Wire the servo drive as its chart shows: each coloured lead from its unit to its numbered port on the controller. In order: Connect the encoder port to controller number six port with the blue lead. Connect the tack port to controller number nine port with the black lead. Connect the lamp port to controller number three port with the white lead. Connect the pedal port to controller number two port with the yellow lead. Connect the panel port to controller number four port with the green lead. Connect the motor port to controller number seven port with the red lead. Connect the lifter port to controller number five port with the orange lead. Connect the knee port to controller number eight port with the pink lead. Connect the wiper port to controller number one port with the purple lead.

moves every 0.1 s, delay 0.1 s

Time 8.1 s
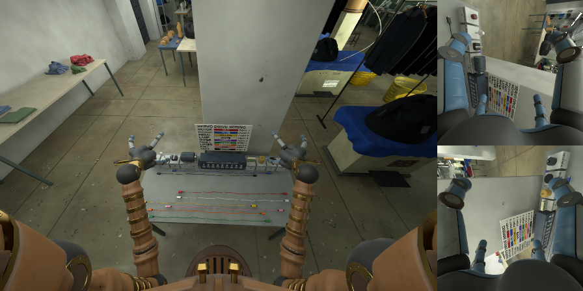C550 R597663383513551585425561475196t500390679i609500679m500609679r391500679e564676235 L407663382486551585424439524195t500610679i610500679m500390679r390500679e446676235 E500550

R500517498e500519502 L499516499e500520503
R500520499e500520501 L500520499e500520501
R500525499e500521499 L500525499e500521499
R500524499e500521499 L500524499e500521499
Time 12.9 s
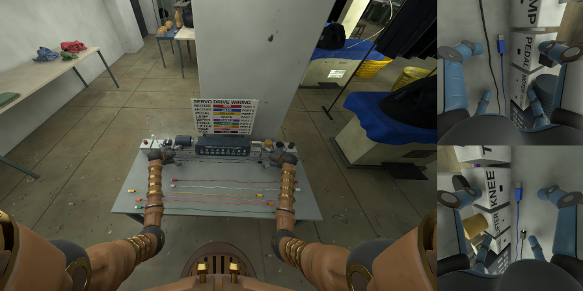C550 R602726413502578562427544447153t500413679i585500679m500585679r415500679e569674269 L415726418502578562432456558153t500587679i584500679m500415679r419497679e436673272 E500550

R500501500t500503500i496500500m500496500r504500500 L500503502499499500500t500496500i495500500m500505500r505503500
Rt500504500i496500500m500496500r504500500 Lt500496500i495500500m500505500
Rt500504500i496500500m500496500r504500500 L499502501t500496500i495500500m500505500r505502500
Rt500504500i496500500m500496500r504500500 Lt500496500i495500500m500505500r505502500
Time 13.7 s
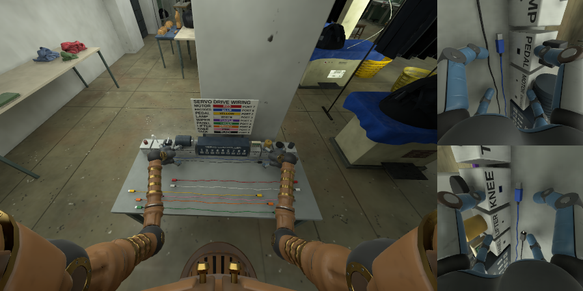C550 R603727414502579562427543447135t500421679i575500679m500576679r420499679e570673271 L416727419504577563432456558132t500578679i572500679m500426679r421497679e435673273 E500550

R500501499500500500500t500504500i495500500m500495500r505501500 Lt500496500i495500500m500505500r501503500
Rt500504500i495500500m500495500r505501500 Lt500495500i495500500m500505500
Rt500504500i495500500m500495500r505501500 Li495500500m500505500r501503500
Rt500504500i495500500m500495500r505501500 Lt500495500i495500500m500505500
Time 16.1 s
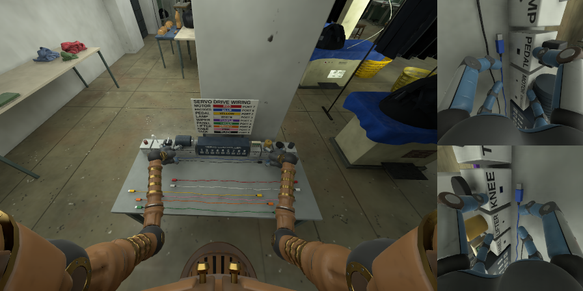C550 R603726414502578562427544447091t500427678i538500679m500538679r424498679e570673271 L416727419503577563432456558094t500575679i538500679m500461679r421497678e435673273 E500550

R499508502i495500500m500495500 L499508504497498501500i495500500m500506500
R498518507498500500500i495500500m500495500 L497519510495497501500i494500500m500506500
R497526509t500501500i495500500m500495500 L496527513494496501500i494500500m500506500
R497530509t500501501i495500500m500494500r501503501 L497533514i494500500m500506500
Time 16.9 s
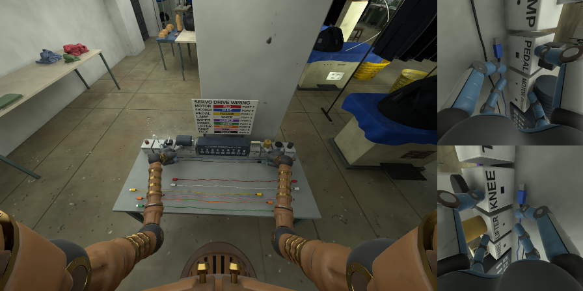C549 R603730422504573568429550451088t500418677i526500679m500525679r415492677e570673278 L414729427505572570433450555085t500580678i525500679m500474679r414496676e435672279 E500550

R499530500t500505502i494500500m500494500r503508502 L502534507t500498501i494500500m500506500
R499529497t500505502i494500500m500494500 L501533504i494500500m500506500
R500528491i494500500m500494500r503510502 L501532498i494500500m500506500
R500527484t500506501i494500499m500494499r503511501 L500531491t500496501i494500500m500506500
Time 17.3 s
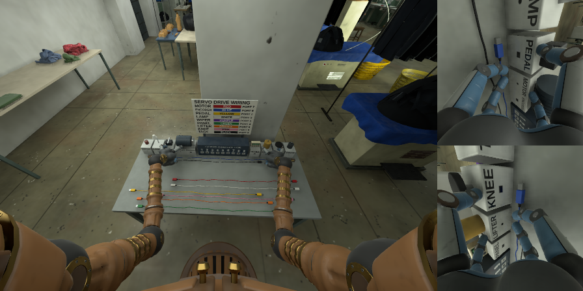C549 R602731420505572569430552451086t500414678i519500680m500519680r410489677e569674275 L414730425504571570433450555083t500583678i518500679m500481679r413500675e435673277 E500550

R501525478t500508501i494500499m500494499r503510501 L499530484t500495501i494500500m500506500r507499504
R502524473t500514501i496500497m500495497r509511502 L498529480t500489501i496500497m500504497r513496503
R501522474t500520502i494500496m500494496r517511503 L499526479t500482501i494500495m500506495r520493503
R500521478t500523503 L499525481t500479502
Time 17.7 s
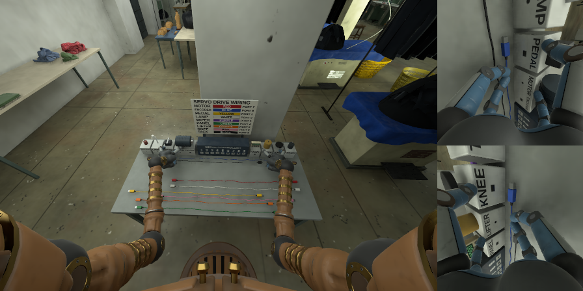C550 R602732410504574567430550449089t500404676i513500678m500512678r400489676e568675265 L414731417501573568434450556088t500595677i512500678m500487678r405511676e436674269 E500550

R499514488r522510505 L500521483t500478502i496500497m500504497r525489503
R500491501t500507500i494501498m501494498r512502501 L501514490t500482501i496499497m501504497r529487503
R499484501497507501500t500507500i509501499m501509499r509501500 L499499496491493500500t500494500i508499498m501493498r534483504
R499480500498519500500t500504500i519501503m501519503r502500499 L499490496492481502500t500495500i507498498m502493498r537485504
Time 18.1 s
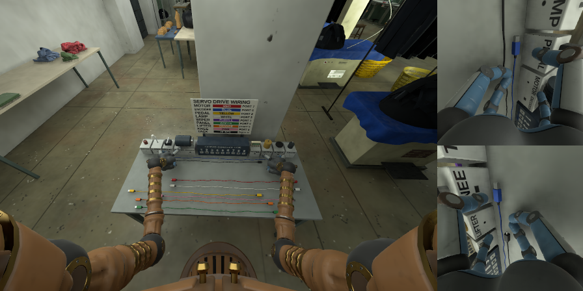C550 R602735405503579562427544448062t500428679i510498676m498510676r422500680e568675262 L414732413501577564429456554063t500573678i510502675m498490675r399513675e437674266 E500550

R499479499499527499500t500507500r504500499 L499484496494472503500t500495500i505498499m502495499r536490503
R499479501500530499500t500511500r509500500 L498482497496469504500t500495500i501499499m501499499r531495501
R500478503501530499500t500512500r512500500 L498475501498469504500t500495499i499500499m500501499r513499499
R502478503501531498500t500512500r512500500 L497474502498468503500t500497501i514500506m500487506r500500501
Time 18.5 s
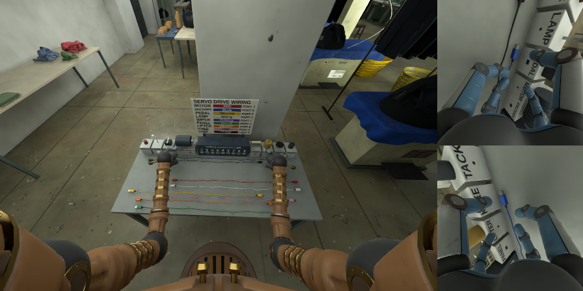C550 R603726405527579555412543480070t500438679i528499679m500528679r430500679e567675262 L413725411476579556413457524062t500567678i515500673m500484673r436500678e440674267 E500550

R503479503500532498500t500512500r512500500 L497474502499468502500t500493500r503500501
R503479504500532499500t500512500r512500500 L496474501500468502500t500489501r508500501
R503479504500531499500t500512500r512500500 L495474501500467503500t500488500r512500500
R504478504500531498500t500512500r512500500 L495473501499467502500t500488500r512500500
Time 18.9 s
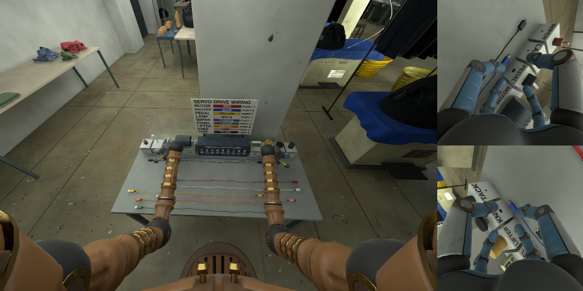C550 R605716405550578537414544524056t500453679i529500679m500529679r445500679e564673273 L410714411451578538413455481065t500557679i528500679m500472679r442500679e441671278 E500550

R505479505499531498500t500512500r512500500 L495474501499468502500t500488500r512500500
R505481505499529499500t500512500r512500500 L494477501500471502500t500488500r512500500
R504484503500524499500t500505500r512500500 L495480501500476502500t500488500r512500500
R502488501500517499500t500504500r513500500 L497485500500482501500t500488500r512500500
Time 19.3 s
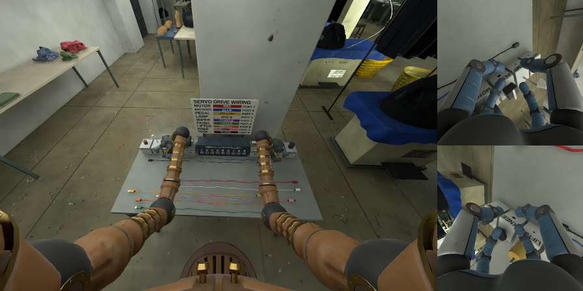C550 R608708406563577511433546559041t500468679i529500679m500529679r459500679e562665292 L408704411437577513431453445050t500542679i529500679m500472679r456500679e444663296 E500550

R501492500500510500500t500502499i497500499m500497499r503500499 L498490498500489500500t500489500r512500500
Rt500507497i491500496m500492496r505500496 L499495498t500495500r506500500
Rt500501500i500501500m500501500r504500500 Lt500497500r506500500
Rt500499501
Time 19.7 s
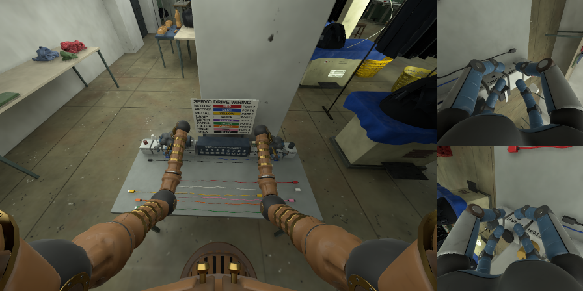C550 R609705407564577503441546567035t500472678i526500678m500526678r466500678e561661300 L407700411436577504439453436039t500530679i529500679m500472679r467500679e445658303 E500550

Ri505500502
R500501500499497500500t500503501i497500501m500496501 L500501499500502500500t500495500i495500500m500505500r505500500
R499504500499492500500t500505500m500495500r505500500 L501504500500507500500t500495500r506500500
R498507499500487500500t500505500i495500500m500494500r505500500 L502508500500514500500t500495500i494500500m500506500r506500500
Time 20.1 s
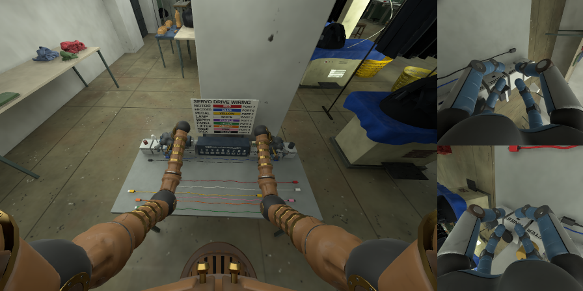C550 R609706407564577505439546564035t500473679i527500679m500527679r470500679e561661299 L407701411436577506437453438034t500527679i527500679m500473679r472500679e445659303 E500550

R497509499501481500500t500505500i494500500m500494500r506500500 L503512500500520500500t500494500i494500500m500506500r506500500
R496511500500476500500t500505500i494500500m500495500r506500500 L504514500500524499500t500495500i494500500m500506500r506500500
R496512501500474501500t500505500i494500500m500494500r506500500 L504515501500526499500t500494500i494500500m500506500r507500500
R497512501500475501500t500505500i494500500m500494500r506500500 L504516502500526499500t500494499i494500499m500506499r507500499
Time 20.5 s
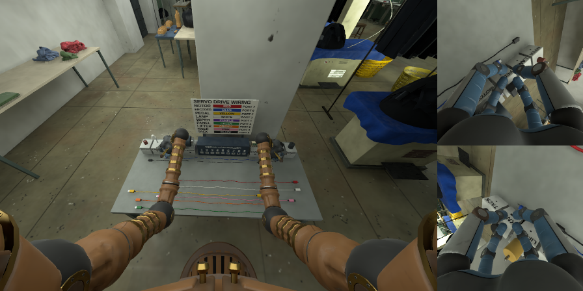C550 R607710408559577523422546542021t500480679i520500680m500520679r477500679e563667289 L409706413442578525421453461020t500520679i520500679m500480679r479500680e443665293 E500550

R497512501501475501500t500505500i494500500m500494500r506500500 L503516503501526499500t500494499i494500499m500506499r507500499
R497512502501474501500t500505500i494500499m500494499r506500499 L503515503501526499500t500495500i494500499m500506499r506500499
R497512502500474501500t500505500r507500499 L503515502501526499500t500499500i498500499m500502499r502500499
R497512501500475501500t500502499i495500498m500495498r504500498 L502515502501526499500t500496498i494500497m500507497r507500496
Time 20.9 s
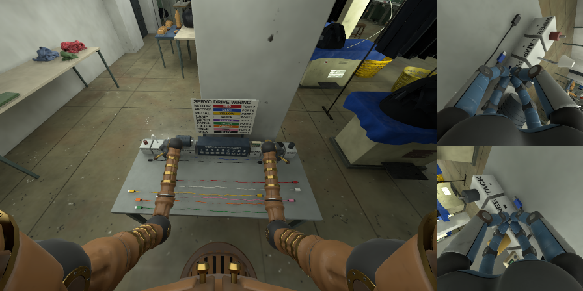C550 R605716410545578543411545509008t500486679i514500679m500514679r484500679e565671277 L411713415457578544411454495007t500514679i514500679m500487679r487500679e441670281 E500550

R497512501501475501500t500505497i491500496m500491496r508500496 L502515502501526498500t500499500i499500500m500501500r501500500
R498513501501475501500t500501500i499500500m500499500r502500500 L503515503500525498500t500496498i495500497m500506497r506500497
R499512502501475501500 L502515503500525499500t500493496i490500494m500510494r511500494
R498511503500475501500 L502515503501525499500t500499501i500500501m500500501r501500501
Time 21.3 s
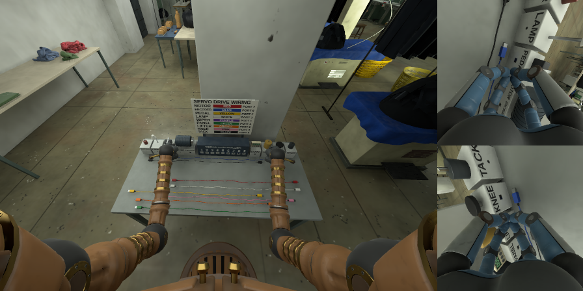C550 R603722412525579556414545475005t500487679i512500679m499512679r487500679e567673270 L413720418478579557415455529004t500512678i512500678m500488678r488500678e438672274 E500550

R498510503500477501500 L502514502501524498500t500499500i498500500m500502499r503500499
R498508502501481501500 L501510502500519498500t500495497i492500496m500508495r508500495
R499505500501486501500 L500507501500513499500t500499500i499500500m500501500r501500500
R500503500500492501500 L500504500501508499500
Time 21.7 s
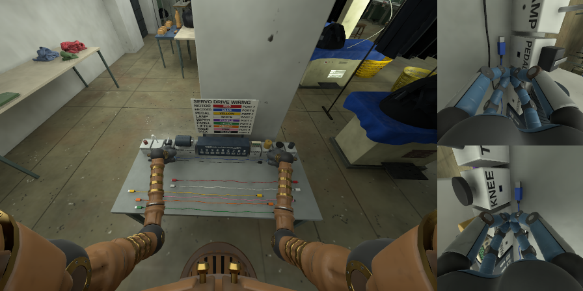C550 R602726413507579561424544452006t500487680i513500679m500512679r487500679e570673269 L415726419496579561427456553004t500512678i512500678m500489678r489500678e435672273 E500550

L501501499501504499500r500500501
L500499499
L499499499500500500500r501500499
hold
R500504501 L500504501
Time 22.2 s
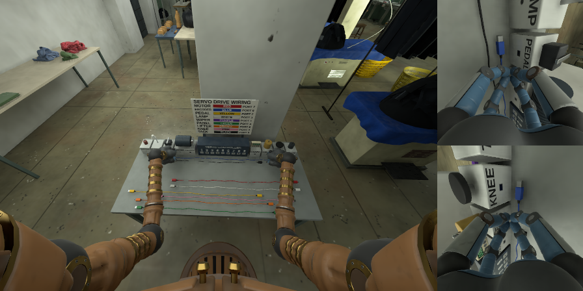C550 R601727414502579561428543446006t500487680i513500679m500512679r487500679e570673270 L415727419502579561431456558006t500513680i513500679m500487679r487500680e435672273 E500550

R502513505 L499514506
R503518507501499500500 L499518508
R502516507 L499516507
R501511504 L500512503
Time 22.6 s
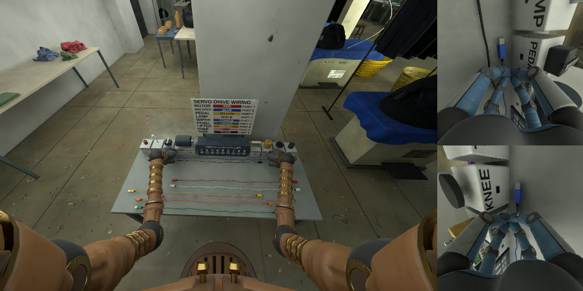C550 R602732416502579561428543446006t500487680i513500679m500512679r487500679e571673272 L414732422502579561431457558006t500513680i513500679m500487679r487500679e434671276 E500550

R500507500 L500508500500500500500
R499505497 L500504498
R499503497 L500504497t500499499i499499500
R499502495m501500500 L500504495m501500500
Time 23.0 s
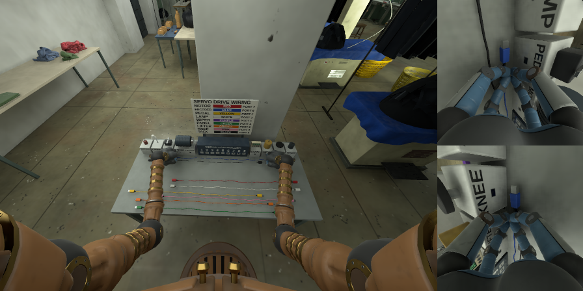C550 R602736417502579562428544446005t500487680i512499679m499512679r487500679e571672274 L414736423502579561431457558005t500513680i512501679m499488679r487500679e433671278 E500550

R500502493 L500504492
R500502488 L500503487i500497500m502499500
R499501481i500502500m502501500 L500503480
R499501477m503501500 L499503477i501496501m503498501
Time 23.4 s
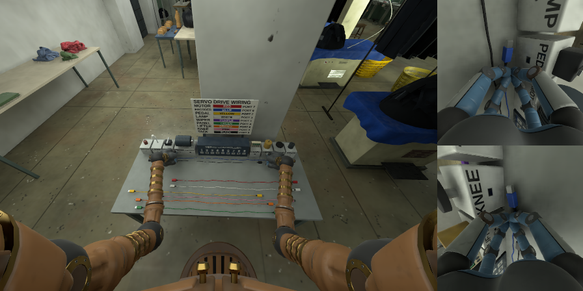C550 R602736414502578562428544446005t500487680i511499679m499511679r487499680e571673271 L414736420502579562431456558004t500514680i511502678m498489678r487501680e434672275 E500550

R500502478 L499503477
R500502482i501502500 L500503481i501495501m504498501
R500502487i501503500 L500503486
R500499492m503500501 L500500491m504498501
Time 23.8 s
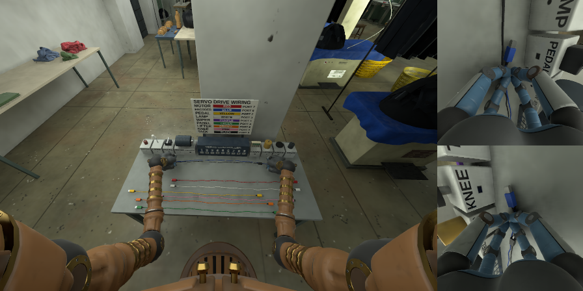C550 R602736407502578562428544446006t500487680i512499679m499512678r487499680e569675264 L414736413501579562431456557005t500513680i511502679m499489678r487501680e436674268 E500550

R500493495 L500495494
R500487498499506500500t500496499i506503500m503506500r496501499 L500488497499494500500t500504499i507495500m504493501r496499499
R500481500500518500500t500489500i511500500m500511499r491500499 L500480499500482500500t500510500i513497499m501489500r490500499
R500478500501526500500t500485500i514499500m499515500r485500500 L500475500501473501500t500515500i515501499m499486499r485500500
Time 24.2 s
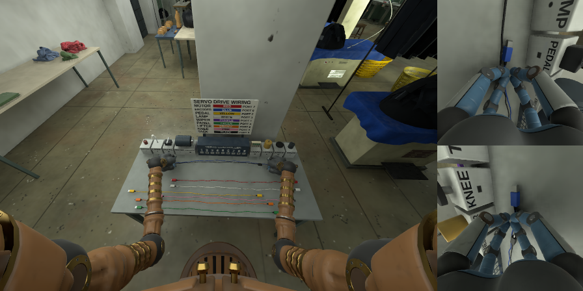C550 R602733404504579561426544449007t500487679i514501679m501514680r487500679e569675261 L414734410499579561429457555008t500513679i514498680m502485680r487500679e437674265 E500550

R500478501501529499500t500488500i513498501m498513501r487500501 L499474500501470501500t500512500i513503500m498488500r487500501
R501479502500530499500r491500501 L499474500500470501500i507503501
R502478503500531499500m500503500 L498474502500469501500
R503477504500531499500i501500500 L497473503500468502500r498500500
